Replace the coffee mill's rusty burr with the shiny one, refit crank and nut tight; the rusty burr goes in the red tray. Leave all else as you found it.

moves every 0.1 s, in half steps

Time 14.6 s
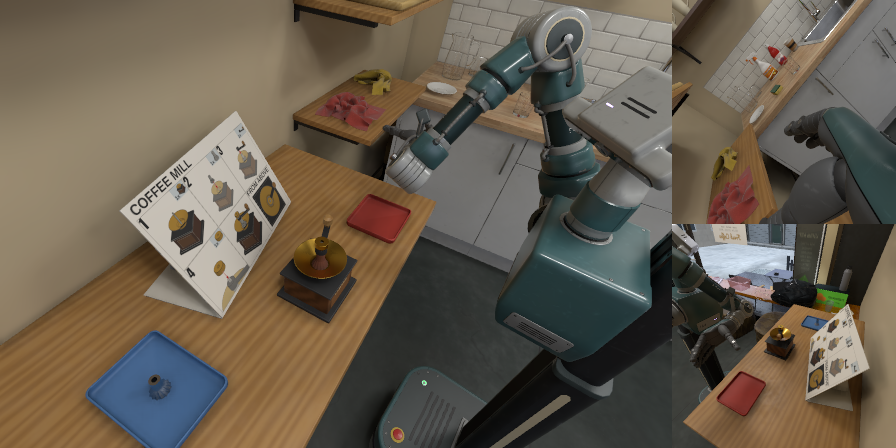C543 R556602446468512594595508531096t515488623i521606624m504606625r487607622l472604602e598539412

R500498496
hold
Ri501500500r500489501l500498501
R501500498i502500500m501500500r500458494l502476507
Rm502500500r502436467l506446496
Rm502500500r503448447l507438468
Ri501500500r502476456l504462454
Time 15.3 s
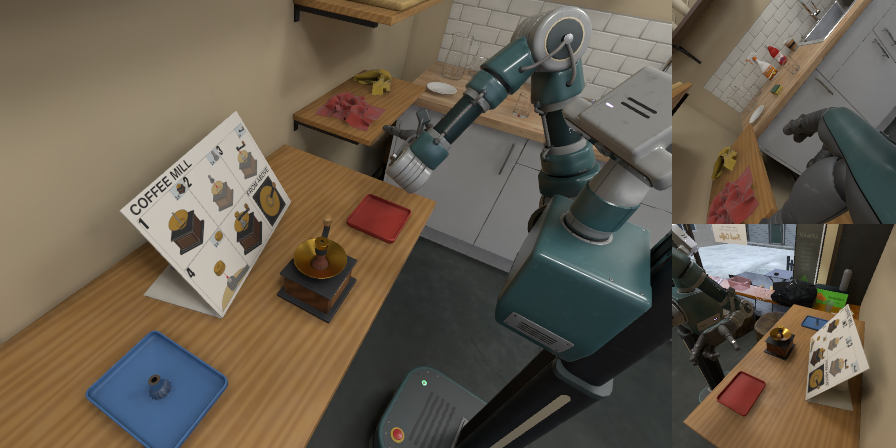C543 R556602446468512594595508531096t515488623i523606624m506606625r489543592l477551598e598539412

Rl502488462
Rl500500484
Rr500501495l501500494
R500494496r500500498l500500498
R500480496r500500498e498484499
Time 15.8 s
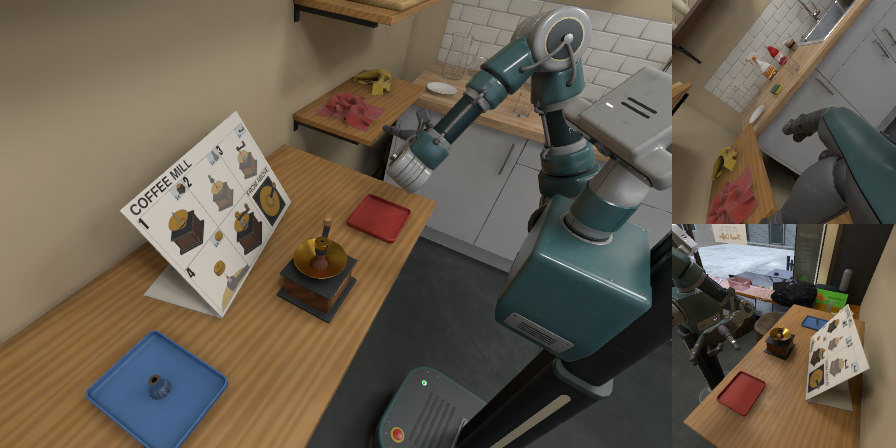C543 R556602446468513594595508531096t515488623i524605624m506606625r490540568l479539560e598539412

R500464496r500500498e498466499
R501448498r500500498e502454501
R501444498e504452500
R501448498e502454501
R500452496e499456502
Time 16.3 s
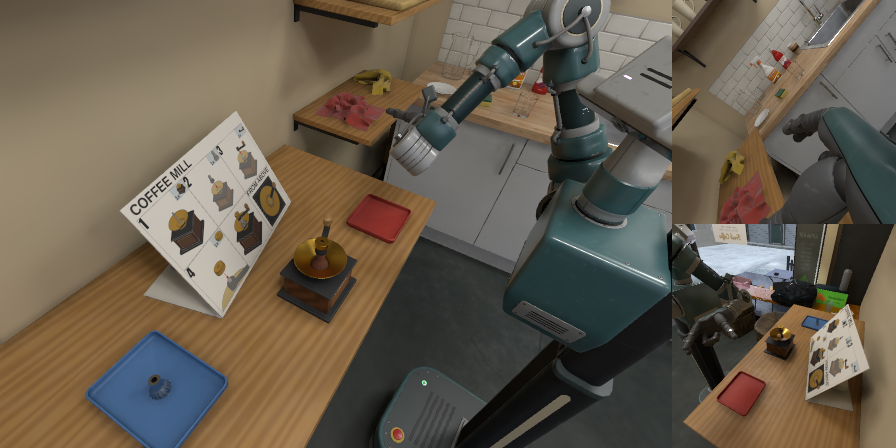C543 R556590447468512594595508531096t515488623i524605624m506606625r490540566l478539560e600528411

R500456496e497458501
R500458496e496458500
R500470496e488464500
hold
hold
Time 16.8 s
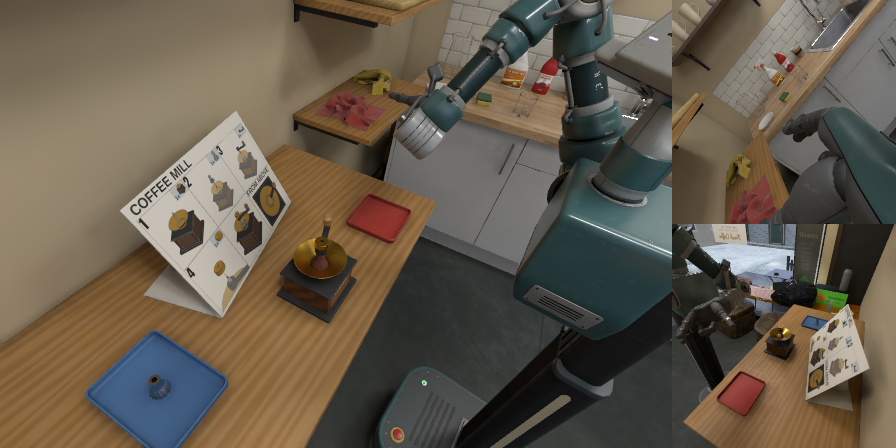C543 R556582446468512594595508531096t515488623i524605624m506606625r490540566l478539560e598518412

hold
hold
R502498497
hold
B499504501
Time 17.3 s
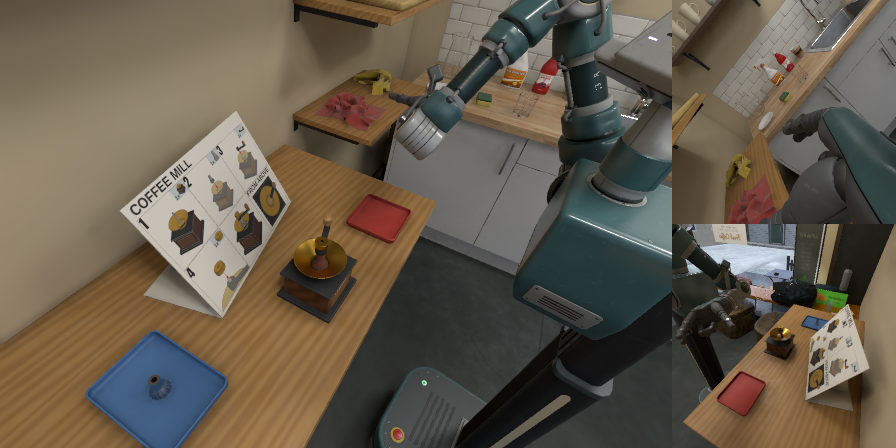C543 R556582446468512594595508531096t515488623i524605624m506606625r490540566l478539560e598519412

B496514505
B492528509
B488541514
B484552517
B482558519
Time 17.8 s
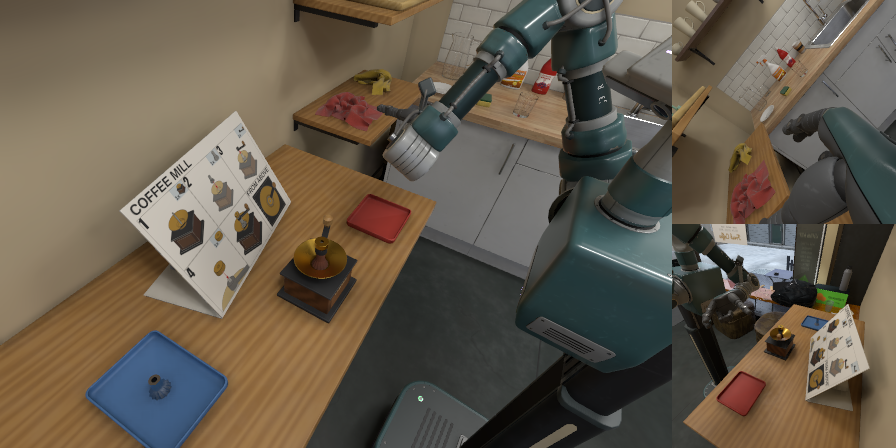C543 R546582426464512593593508535096t515488623i524605624m506606625r490540566l478539560e591519396

B481561520
B482560520
B483556519
B485549516
B488539513
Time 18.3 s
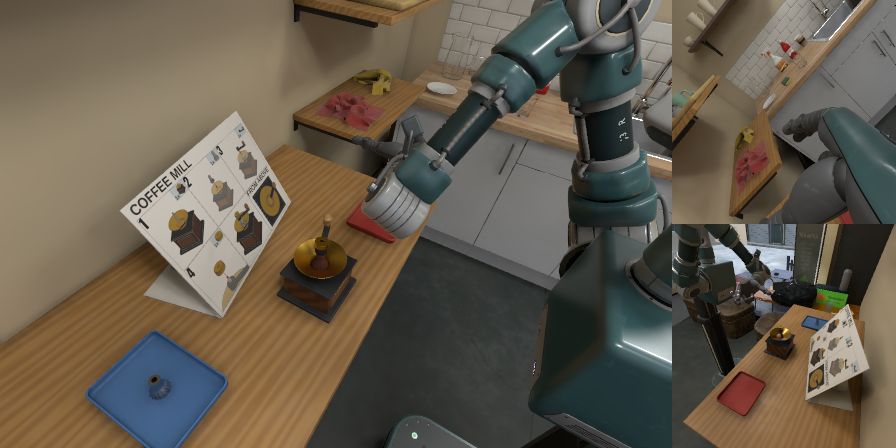C543 R531582392459512590591508541096t515488623i524605624m506606625r490540566l478539560e578519365

B492527509
B496514505
hold
hold
hold
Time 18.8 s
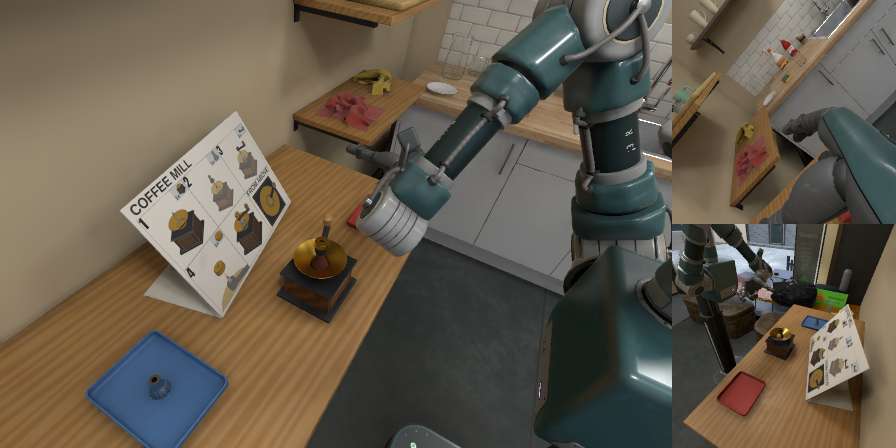C543 R529582387458513590591508542096t515488623i524605624m506606625r490540566l478539560e575519357

hold
hold
hold
hold
hold
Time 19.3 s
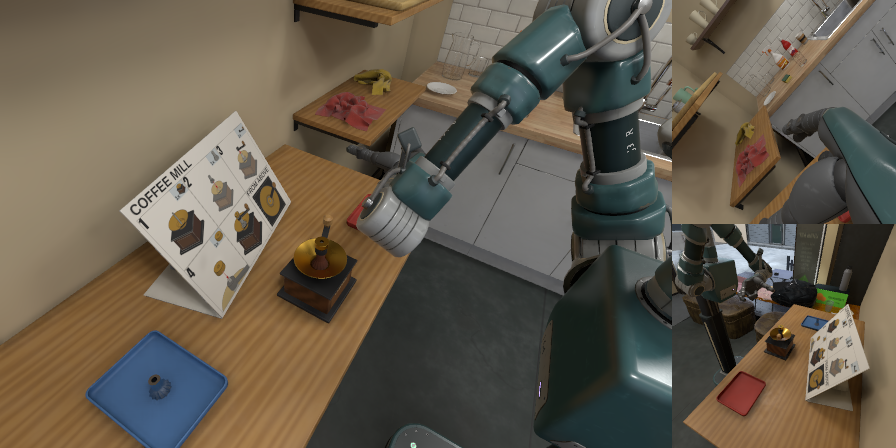C543 R529582386458512590591508542096t515488623i524605624m506606625r490540566l478539560e575519357

R483508506495488501500t500501500i500497501m500499500
R463518513488472505500t500506501i500490501m500493500e507512548
R447530520485456510500t500512501i500485501m500488500e513522581
R442536524487444515500t500514501i500488500m500488500e521534604
R444538525488436521500t500512500i500490500m500488500e531534599
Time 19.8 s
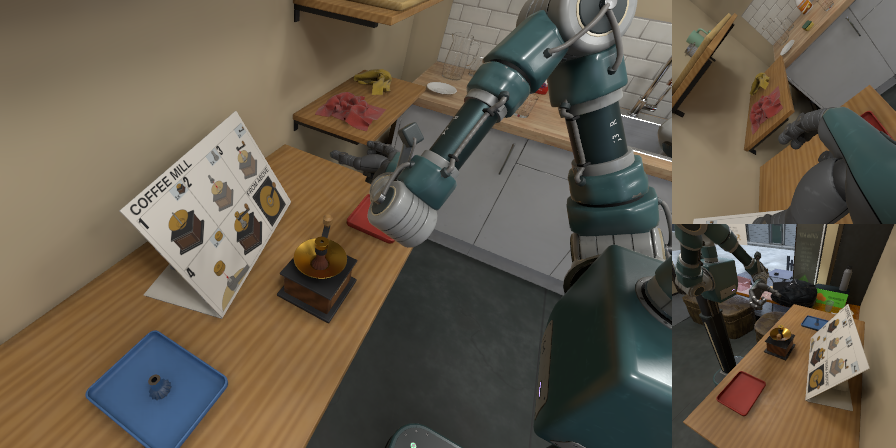C543 R517589390430516570572520567076t515501624i524590625m506594625r490540566l478539560e578523370

R448536523492434523500t500512500i500489500m500488500e542542603
R452534519493432524500t500513500i500489500m500488500e553562620
R455534518493432524500t500513500i500490500m500488500e568590638
R460532521492432523500t500504500i500495500m500495500e591610642
R463530520493430521500t500503500i500497500m500495500e612628631
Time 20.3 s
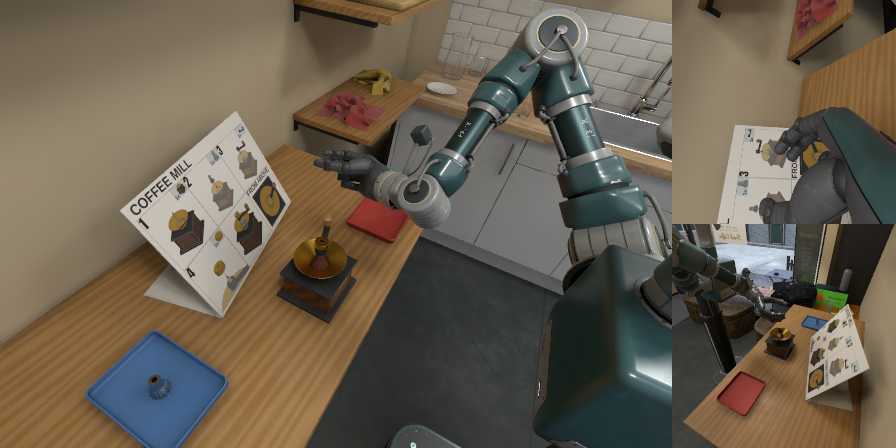C543 R505596393403504525525535590046t515516624i524577626m506578625r490540566l478539560e592540401

R466526520494430519500t500498500m500499500e629642613
R467524518493430517500t501513498i499492499m500493498r500500499l501501499e633644586
R469522517491428511500t500501500i500499500m500498500r500501500l501500500e628634555
R471520518492428507500t500510499i500495499m500494499r500500499l500500499e605604530
R474518517492428498500t499496501i501503500m500501501r500500501l500500501e571564513
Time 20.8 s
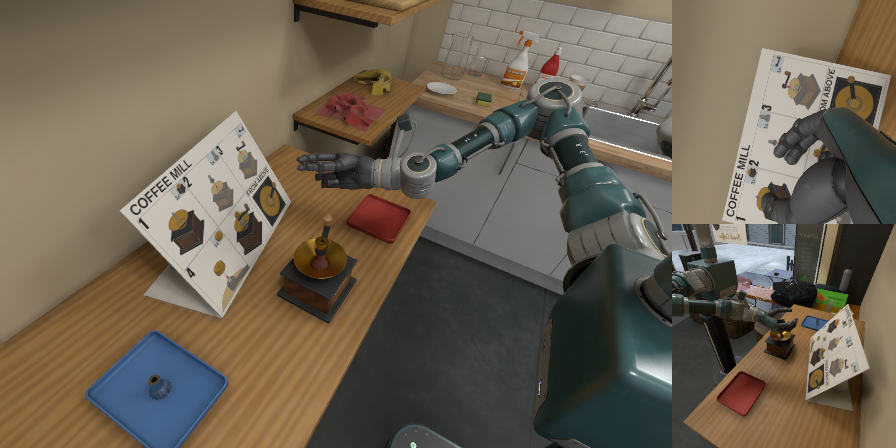C543 R495602396409491460460543581034t515522624i523572625m506573625r490540566l479539559e620572420

R476516514491430488500e530526504
R482512508491436472500
R487508502493448459500t500498500i500502500
R496496495499468458500r500500499e460402473
R502496489504486461500e475426476
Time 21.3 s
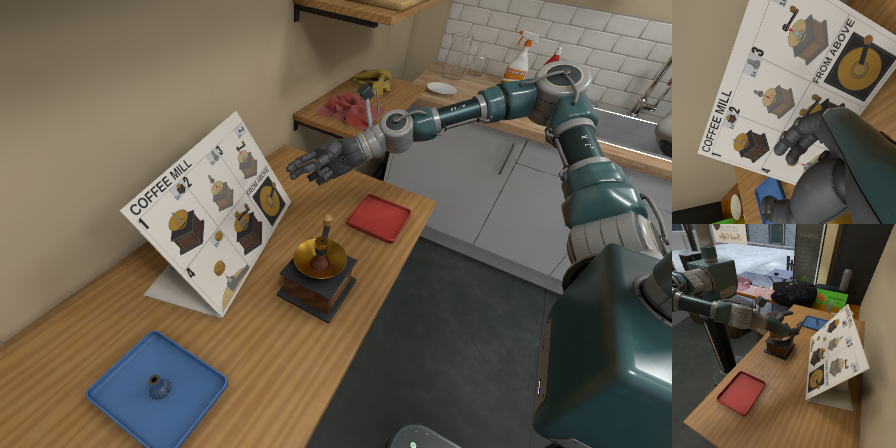C543 R493605396434509426445561557041t515518624i524575625m506575625r490540566l479539560e618563417

R506498490507496465500e483450481
R505500491507500467500e481464485
R505502487509506461500e477458480
R506502478514512452500e469448473
R508502470519518446500e458434460
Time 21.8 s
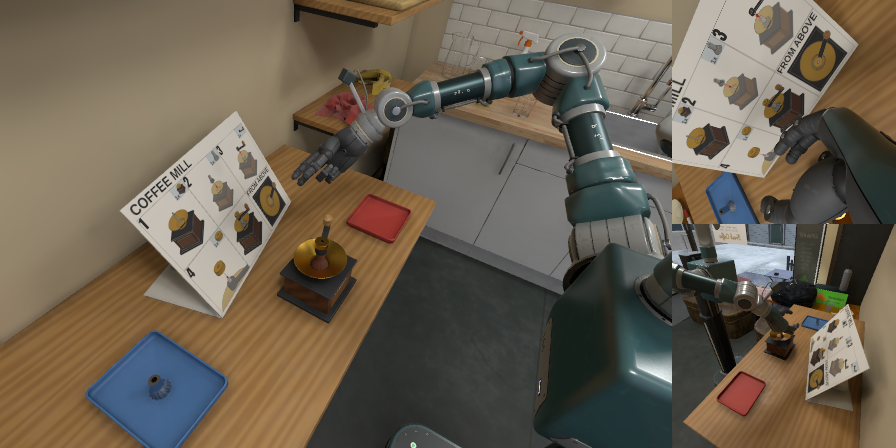C543 R495607394439539431471570565041t515518624i524575625m506575625r490540566l479539560e613550411

R510504467524526442500e444428449
R510506467525530441500e432434445
R509508464527534442500e422450446
R510514462527534444500e413470450
R511518458527536444500e402488453
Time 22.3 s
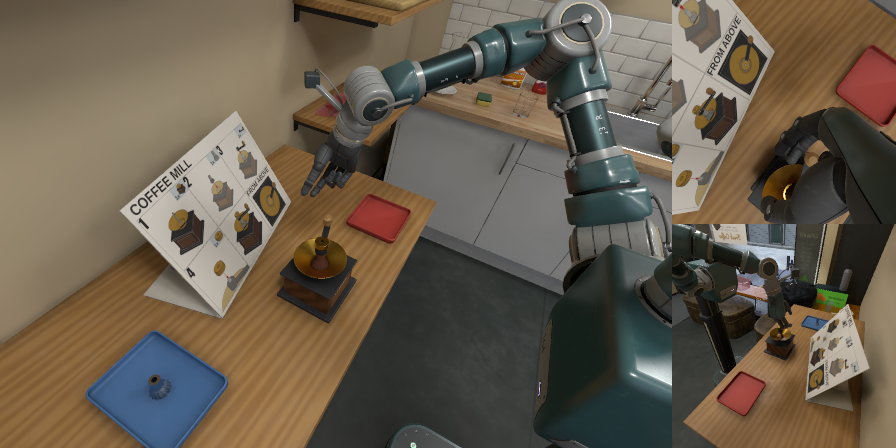C543 R498611388453579461524554581041t515518624i524575625m506575625r490540566l479539560e596535398

R510520455527536444500e393506457
R509524452529536445500e384522457
R510528450528534447500e384536457
R511530449526532450500e390540451
R513528454522528457500e408544456
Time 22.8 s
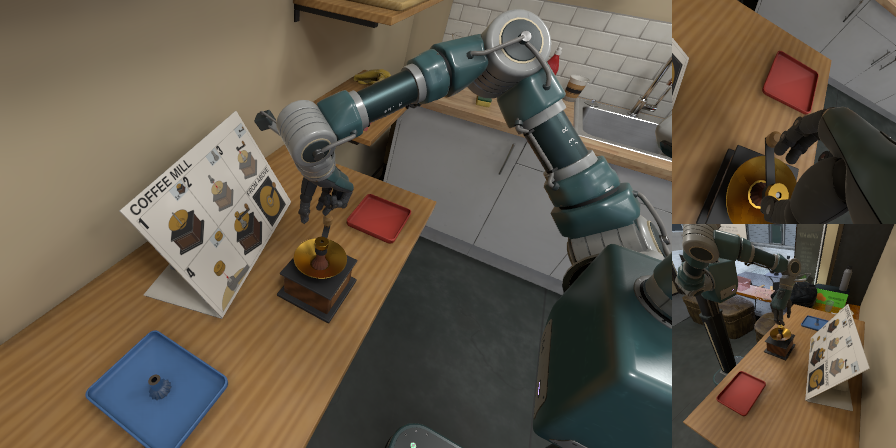C543 R502618378487599493563513576041t515518624i524575625m506575625r490540566l479539560e569539386

R511524460516520468500e430540465
R511518472510514478500e456530477
hold
R503502495
hold
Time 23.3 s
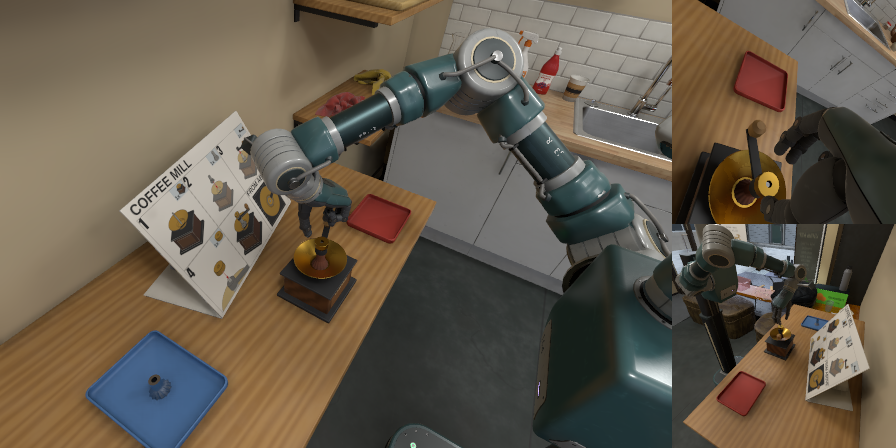C543 R504621374500600501570500571041t515518624i524575625m506575625r490540566l479539560e559545380

hold
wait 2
R503500495
hold
R501498494
R500498496
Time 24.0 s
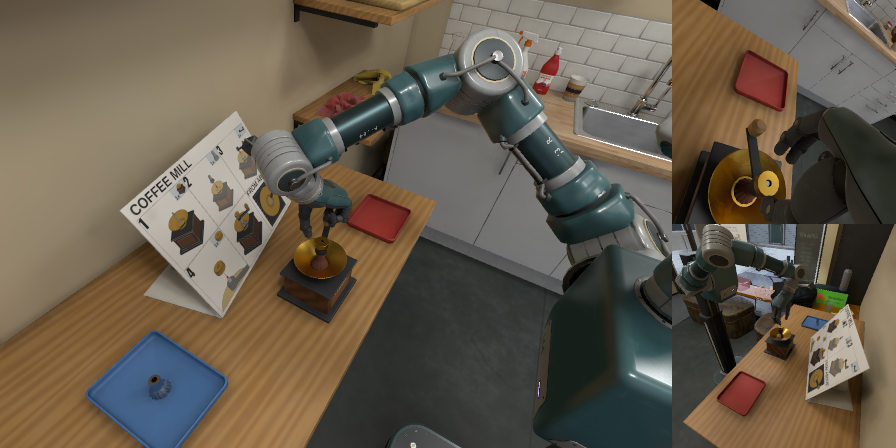C543 R504621373500600500570500571041t515518624i524575625m506575625r490540566l479539560e559545380

hold
hold
R504502498498522499500t500504500i500496500m500497500
R506506497498548499500t501515497i499494499m500493498r500500499l500500499
R508512498500580500500t500502500i500499500m500498500r500500501
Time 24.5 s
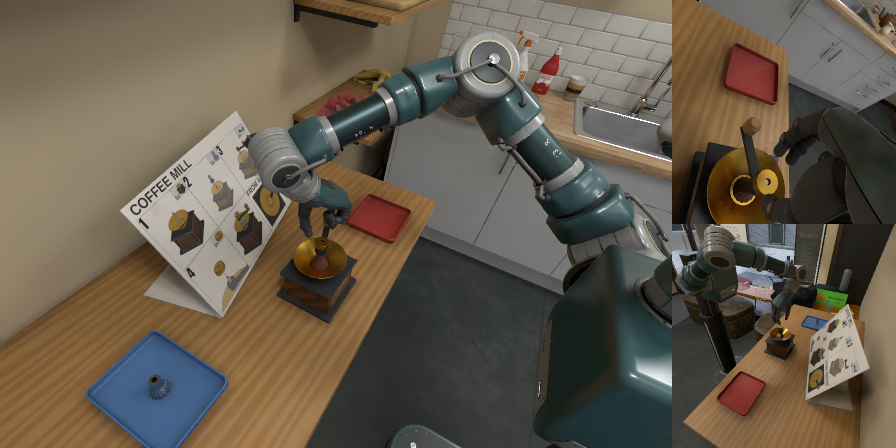C543 R504622373500600500580500560034t515523624i524572625m506572625r490540566l479539560e558547380

R509516496500600500500t501509499i500496500m500495499r500500499
R508520493498612499500t500495501i500501501m500502501r500500501e491552532
R507524492498614499500e500550539
R505524496500614500500i500501500e513536542
R502524497500614500500e529530549
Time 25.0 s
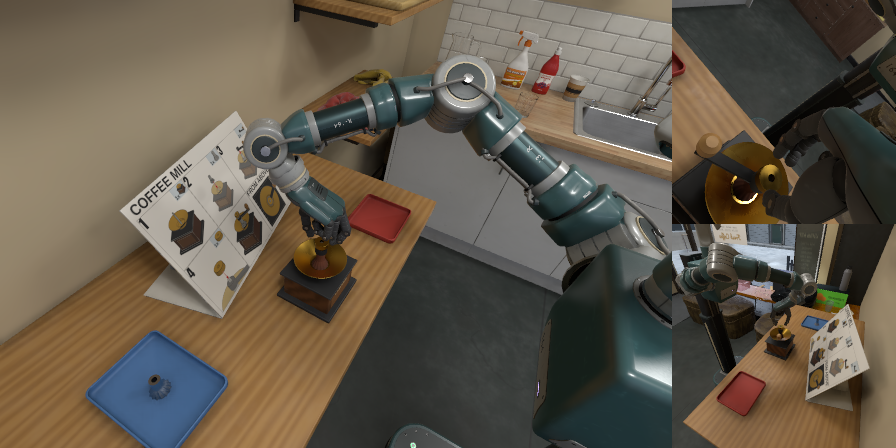C543 R506627373500600500596500471033t515523624i523571625m506571625r490540566l478539559e557556387

R501520498499616502500e545532565
R503520499497616501500e563534575
R503514499499616502500e579526575
R502508497499608502500e580518565
R500502496499570502500
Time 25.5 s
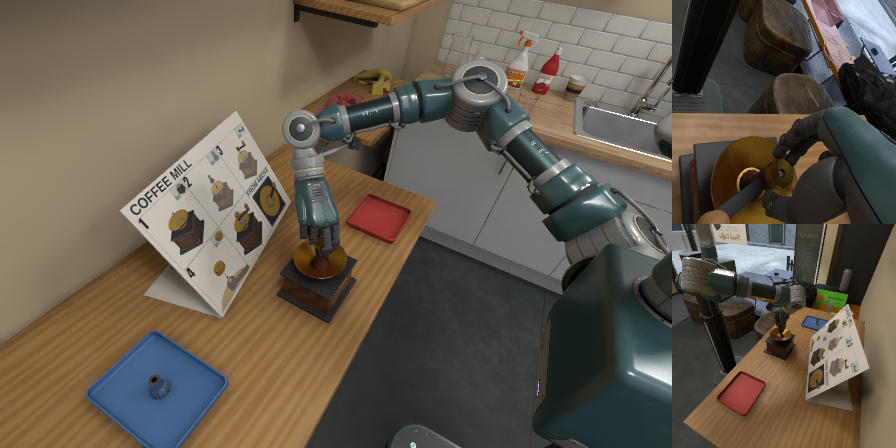C543 R506631373500600500528500404033t515523624i524571625m506572625r490540566l478539559e573562404

R500498496499528502500
hold
R499500497500500500500
R501500498
hold
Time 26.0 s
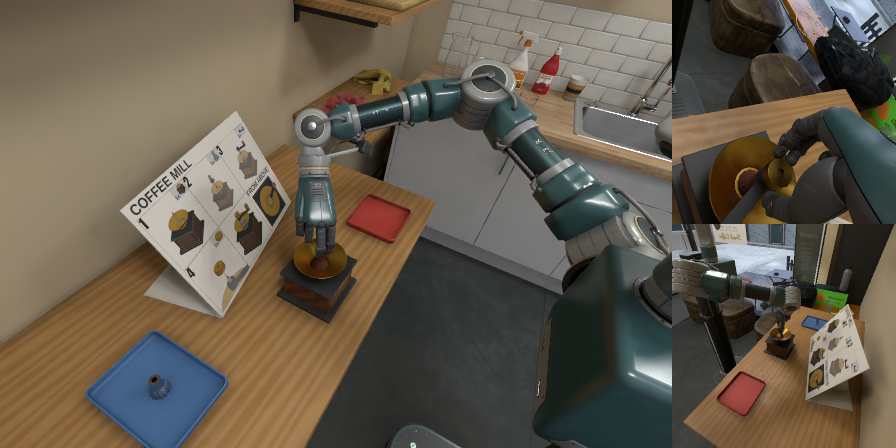C543 R506632373500600500516500401033t515523624i524571625m506572625r490540566l478539559e576562406

Rt500505500i500496500m500495500
R502498497502498501500
R502500497502494501500i500496500m500495500
R503500495500486500500t500504500i500501500m500495500
R502500497500470500500i500501500m501500500
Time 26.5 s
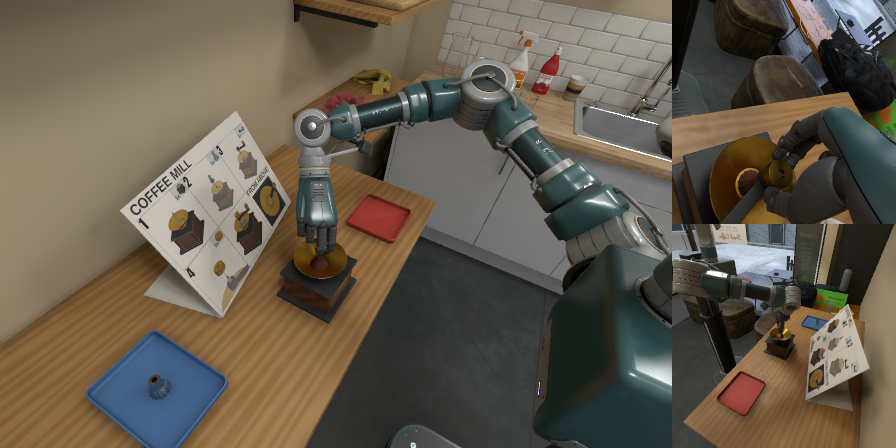C543 R506632372500600500519500402025t515527624i524568625m506567625r490540566l478539559e575563406

R502500497500446500500t500506499i500497500m500497499r500500499
R502502497503422499500t501513496i499492498m500494497r500500497l501500497
R503500495503404499500t500510497i499494498
R503500495503392499500t500508498i499497499m500494498r500500497
R502498497501388498500t500510497i500497499r500500497l501501498e442502448
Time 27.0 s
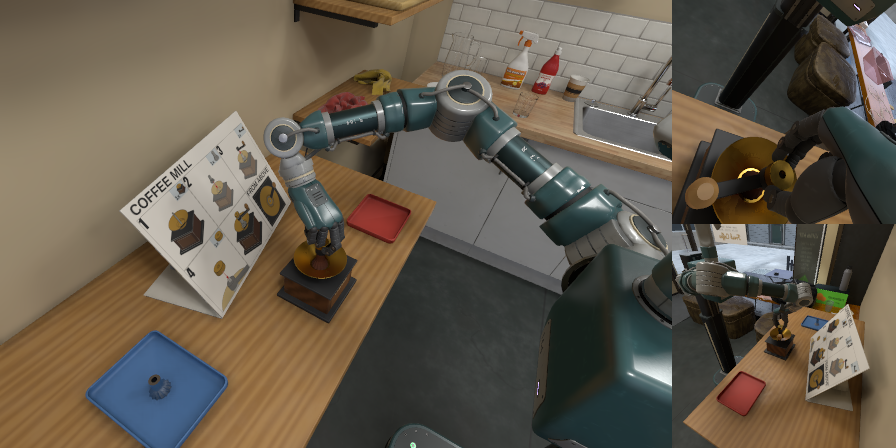C543 R506632372500600500571500430023t516528624i523566624m506566625r490540564l479539557e562566398

R502498497501388498500t500513496i500496499m500494498r500500497l501501498
R502498497503388499500t500516496i500495499m500493498r500500497l500500498
R504498498502388501500t500517495i499494499m500492497r500500497l500500498
R502498497502388501500t501519494i499493499m500491497l500500498e492462470
R504498498502388501500i499493498r500501497l500501498e502450473
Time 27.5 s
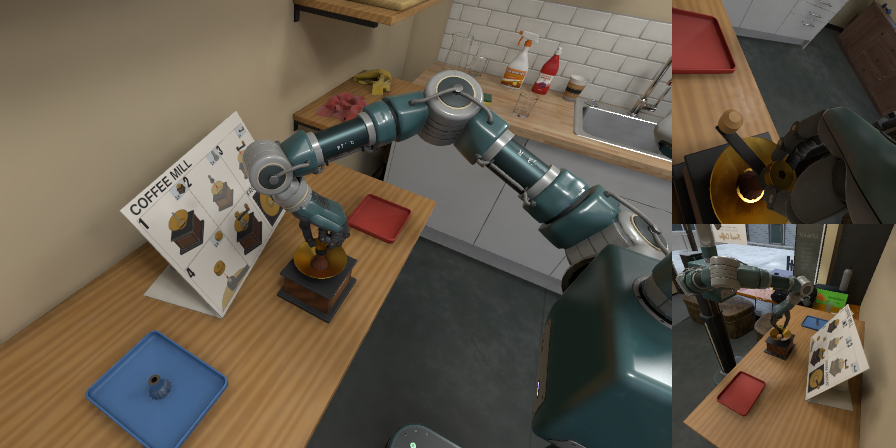C543 R506632372500600499596501528022t516528624i524565625m506565625r490540559l479540553e556562389

R504498498503388499500l500501498
R503498499503388499500t500517495i499494498m500493497
R500498500502388501500t499520494i499493498m500492497r500501499l500501499e534470517
R500498500501388503500
R503498499502388501500r500501499e552486542
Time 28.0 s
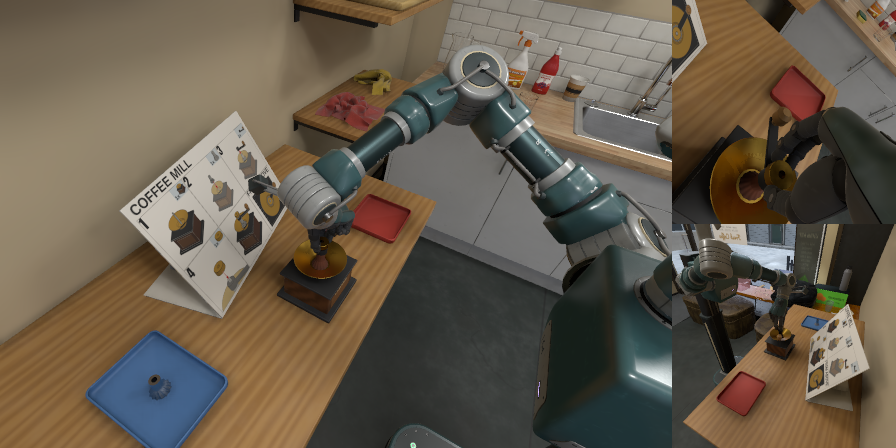C543 R506631372500600500531500595021t516528624i524565625m506565625r490541557l478542551e562552390

R503498499502388501500r499501499
R500498500500388500500
R500498500499388502500
R500498500499388502500
R500498500501388503500e597522560
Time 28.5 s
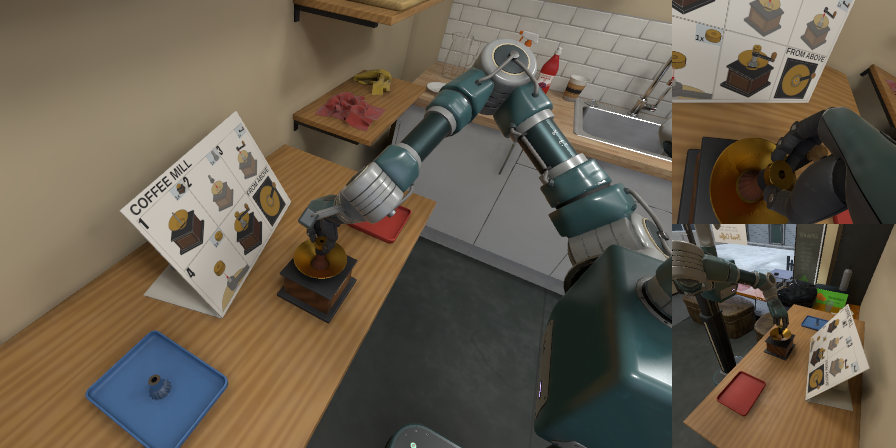C543 R506632372501600500439501579021t516528624i524565625m506565625r490542556l478542551e580553404

R500498500501388503500
R501496498501392503500
R500498500499402502500
R500496500499414502500
R498496499498444503500e531516513
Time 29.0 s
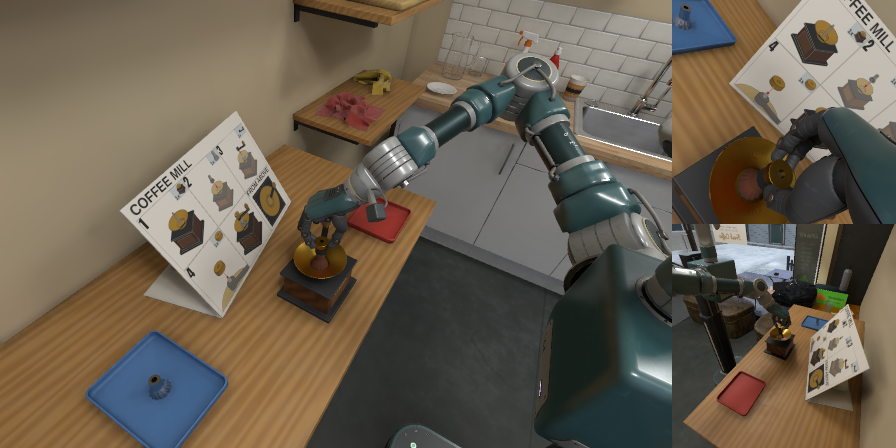C543 R506632372501600501401501510021t516529624i524565625m506565625r490542556l478542551e598560414

hold
hold
R498496499499500502500t498519493r500501500
hold
hold
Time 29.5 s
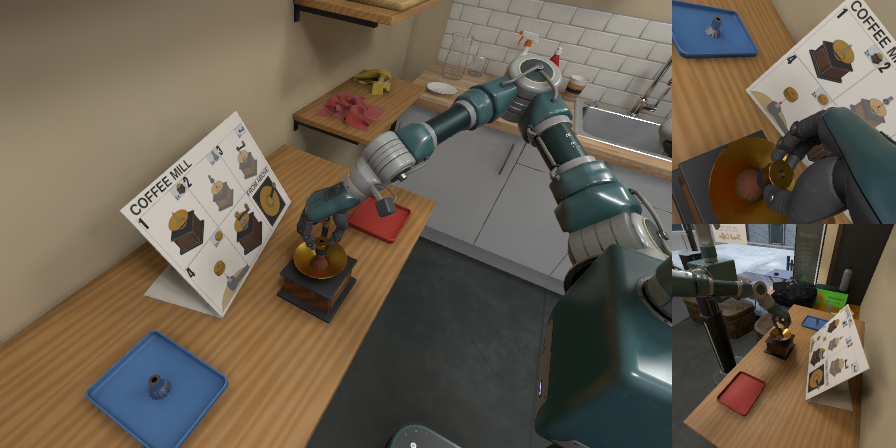C543 R506631372500600501400500492021t516529624i524565625m506565625r490542556l478542551e600561415

R501500498500500500500
hold
hold
R499498497
Rt499512497i499495499m500494498
R499498497497504501500t500503500i500499500m500499500
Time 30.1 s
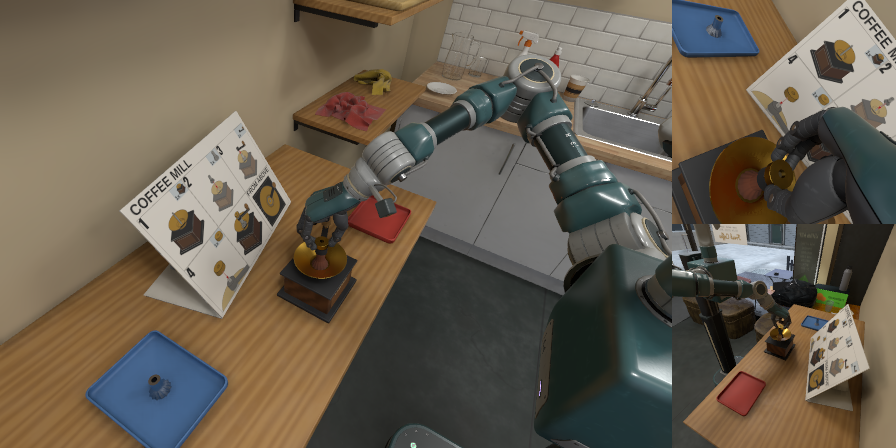C543 R506632372501600501400501492022t516528624i524566625m506566625r490543556l478542551e599561415

R498498499497506501500t500499500i500501500m500501500
R501498498497512501500t500499500i500502500m500502500
R502500497499524502500t500499500i500503500m500502500
R502498497499546502500t500499500m500503500
R500498496500572500500m500502500
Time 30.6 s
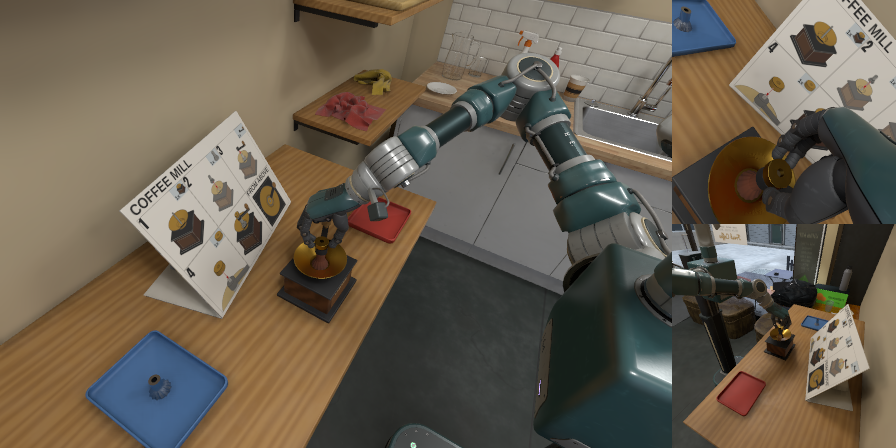C543 R506631373500600500401500516028t516526624i524569625m506569625r490543556l478542551e598560414

R499498495498596499500e436468468
R499500495498612499500m500501500r500500501l500500501
R500498496500618500500
R500500496500620500500e400478438
R501500498501620498500t500500499
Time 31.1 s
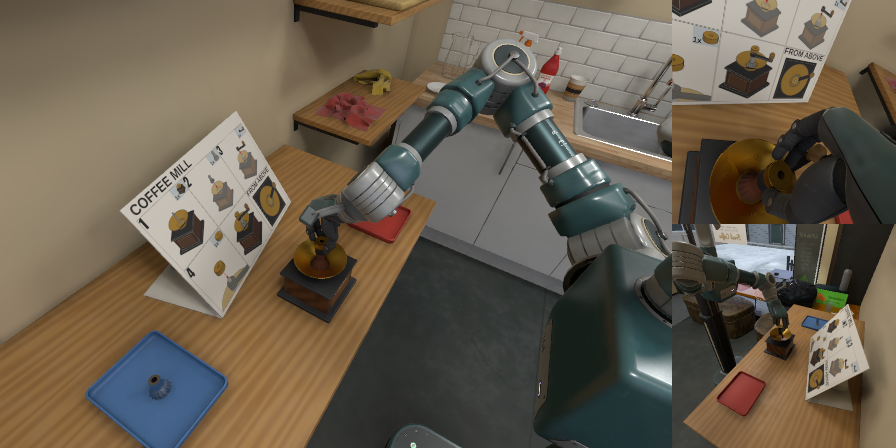C543 R506631372499600500457500590029t516525624i524569625m506570625r490542557l478542552e578553403

R501500498501622498500
R502498497499622497500
R502500497498620499500e435518453
R502500497498620499500t500501500
R501500498498620499500
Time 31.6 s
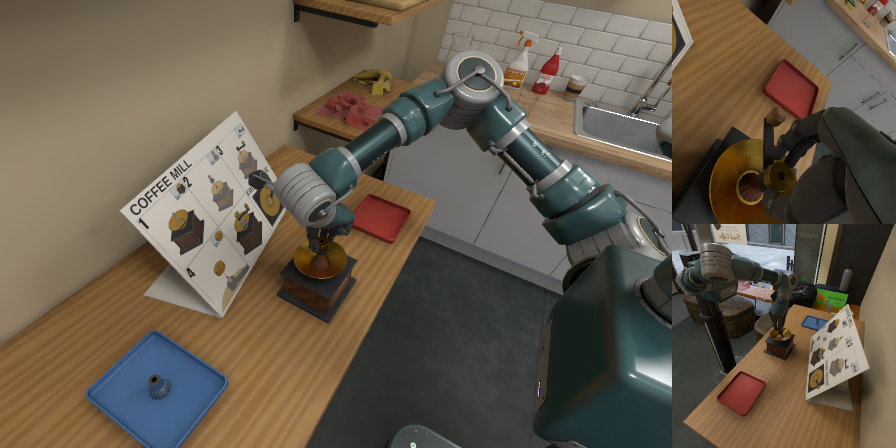C543 R506631373500600500557500582030t516524623i524569625m506570625r490542557l478542552e560555390

R502500497498620499500
R501500498498620499500e476532493
R502500497500620500500
R502500497500620500500
R504500498500618500500r500499501l500499501
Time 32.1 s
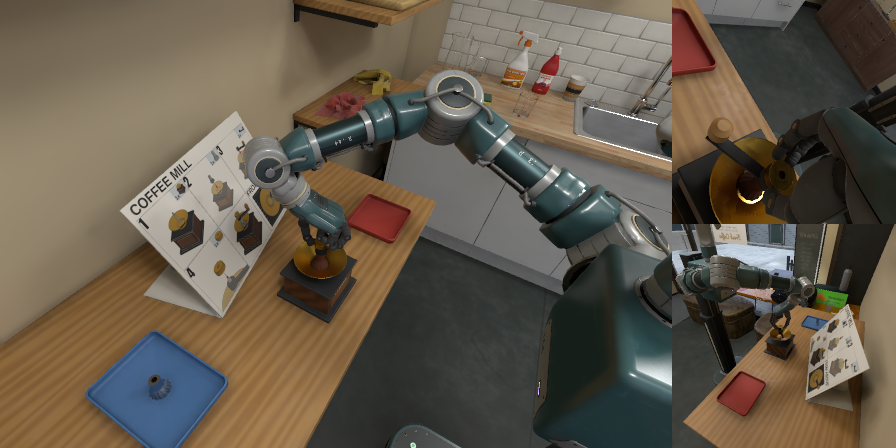C543 R506631372500600500600500503029t516525623i524569625m506570625r490542557l478542552e556563390

R501498498497618501500t499499501r500500502e528514535
R501500498497618501500r500500502l500500501
R502498497499620502500i499501500r500500502l500500503
R502500497500620500500r500500502l501498505
R502498497499620502500r500497504e580484553
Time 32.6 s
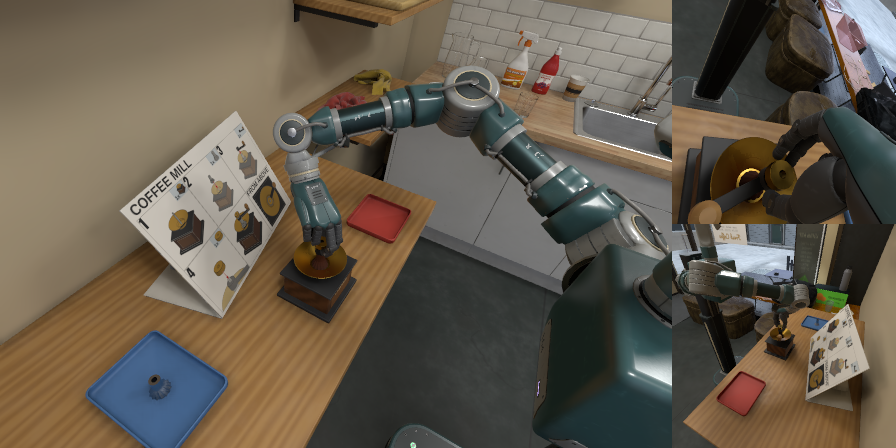C543 R506632372500600501553500415031t515524624i524570625m506570625r490542560l478540555e567564401

R502498497499620502500r500498504l501500502
R502498497499620502500r500498503l501500502e599484548
R502500497499620502500r500500502e600494543
R500498496499618502500r500500502
R501498494501618503500
